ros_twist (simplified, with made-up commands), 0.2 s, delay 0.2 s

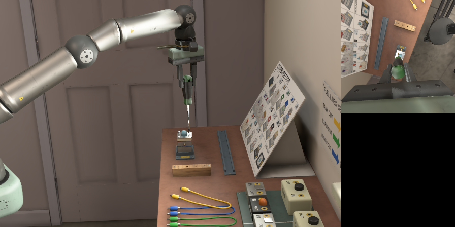R 738 -76 268, 0 0 -100, -97 24 0, 33. Base. Camera -308 -1557 845, 51 78 -35, 82 -56 -5

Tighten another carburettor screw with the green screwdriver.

twist: {linear: {x: 0.001, y: 0.003, z: -0.013}, angular: {x: -0.05, y: 0.02, z: 2.07}}
gripper: {position: 0.027}
cmd_vel: {linear: {x: 0.000, y: 0.000}, angular: {z: 0.00}}
